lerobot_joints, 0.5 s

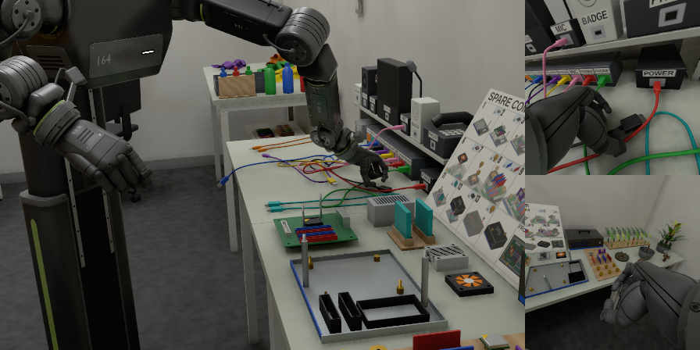R joints -15 50 20 127 66 -67 34, 423 -301 262, 4 50 -87, 100 -9 0, 8, tips 15 25 91, 15 55 92, 5 36 62, -8 34 56, -18 33 50. L joints 76 9 147 86 3 -40 -85, 424 518 10, 43 -8 -90, -17 -99 0, 18, tips 13 -18 91, 14 -61 92, 5 -37 62, -8 -34 55, -18 -33 50. Torso joints 822. Base. Camera 1022 -859 519, -54 78 -30, 83 55 -6
{"right_j1.pos": -15.5, "right_j2.pos": 50.4, "right_j3.pos": 20.2, "right_j4.pos": 127.2, "right_j5.pos": 66.4, "right_j6.pos": -66.5, "right_j7.pos": 33.6, "right_grip.pos": 10, "right_thumb_x.pos": 14.7, "right_thumb_y.pos": 24.6, "right_thumb_z.pos": 90.7, "right_index_x.pos": 14.9, "right_index_y.pos": 54.5, "right_index_z.pos": 91.7, "right_middle_x.pos": 5.0, "right_middle_y.pos": 36.1, "right_middle_z.pos": 62.4, "right_ring_x.pos": -8.4, "right_ring_y.pos": 33.6, "right_ring_z.pos": 55.8, "right_little_x.pos": -18.1, "right_little_y.pos": 33.0, "right_little_z.pos": 49.7, "left_j1.pos": 75.7, "left_j2.pos": 9.2, "left_j3.pos": 146.8, "left_j4.pos": 85.9, "left_j5.pos": 3.2, "left_j6.pos": -39.6, "left_j7.pos": -85.2, "left_grip.pos": 23, "left_thumb_x.pos": 13.3, "left_thumb_y.pos": -17.7, "left_thumb_z.pos": 91.0, "left_index_x.pos": 13.9, "left_index_y.pos": -61.0, "left_index_z.pos": 91.6, "left_middle_x.pos": 5.5, "left_middle_y.pos": -36.5, "left_middle_z.pos": 62.5, "left_ring_x.pos": -8.3, "left_ring_y.pos": -33.8, "left_ring_z.pos": 55.2, "left_little_x.pos": -17.9, "left_little_y.pos": -32.7, "left_little_z.pos": 49.9, "t1.pos": 822.3, "forward.pos": 0.0, "left.pos": 0.0, "turn_left.pos": 0.0}

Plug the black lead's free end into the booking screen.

{"right_j1.pos": -15.4, "right_j2.pos": 50.4, "right_j3.pos": 20.1, "right_j4.pos": 127.1, "right_j5.pos": 66.3, "right_j6.pos": -66.5, "right_j7.pos": 33.6, "right_grip.pos": 10, "right_thumb_x.pos": 14.6, "right_thumb_y.pos": 24.6, "right_thumb_z.pos": 90.7, "right_index_x.pos": 14.8, "right_index_y.pos": 54.4, "right_index_z.pos": 91.7, "right_middle_x.pos": 5.0, "right_middle_y.pos": 36.2, "right_middle_z.pos": 62.4, "right_ring_x.pos": -8.4, "right_ring_y.pos": 33.6, "right_ring_z.pos": 56.0, "right_little_x.pos": -17.5, "right_little_y.pos": 32.3, "right_little_z.pos": 49.8, "left_j1.pos": 72.8, "left_j2.pos": 6.4, "left_j3.pos": 145.4, "left_j4.pos": 83.1, "left_j5.pos": 5.6, "left_j6.pos": -37.5, "left_j7.pos": -83.2, "left_grip.pos": 23, "left_thumb_x.pos": 13.3, "left_thumb_y.pos": -17.9, "left_thumb_z.pos": 91.0, "left_index_x.pos": 13.2, "left_index_y.pos": -60.9, "left_index_z.pos": 91.5, "left_middle_x.pos": 5.5, "left_middle_y.pos": -36.5, "left_middle_z.pos": 62.6, "left_ring_x.pos": -8.3, "left_ring_y.pos": -33.7, "left_ring_z.pos": 55.2, "left_little_x.pos": -17.1, "left_little_y.pos": -32.8, "left_little_z.pos": 49.6, "t1.pos": 822.5, "forward.pos": 0.0, "left.pos": 0.0, "turn_left.pos": 0.0}
